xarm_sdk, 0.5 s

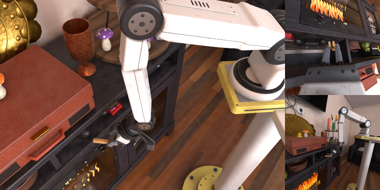R 509 1 754, 58 -10 -81, 20 98 2, 13. Camera 439 424 1518, -5 -62 -78, -100 8 0
arm.set_servo_cartesian([509.2, 0.7, 754.1, 178.3, 35.7, 167.4])
arm.set_gripper_position(164)

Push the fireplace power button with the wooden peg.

arm.set_servo_cartesian([476.7, -47.3, 840.9, 174.9, 37.0, 186.8])
arm.set_gripper_position(0)
